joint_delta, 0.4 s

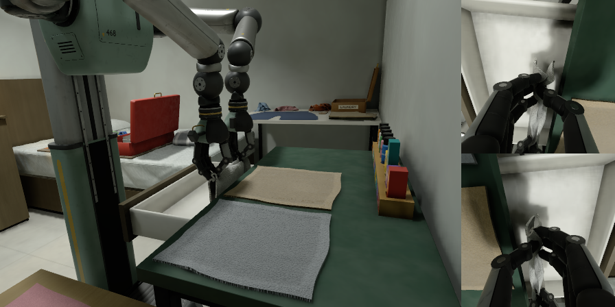R joints 88 18 -117 103 -64 -8 -7, 446 -70 876, 0 0 -100, -100 -1 0, 3, tips 0 -7 143, 23 7 145, 0 14 147, -23 6 145. L joints 88 23 -116 104 -64 -8 -11, 451 99 874, -1 0 -100, 100 0 -1, 3, tips 0 6 143, 23 -4 144, 0 -14 148, -23 -6 146. Torso joints 824. Base. Camera 802 -735 1121, -40 88 -25, 91 40 -5

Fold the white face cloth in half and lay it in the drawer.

R499499500495501501497497t500510496i500497499m500489496r500497499 L499498500495501501498497t500490495i500501500m500512496r500505498 B500500500
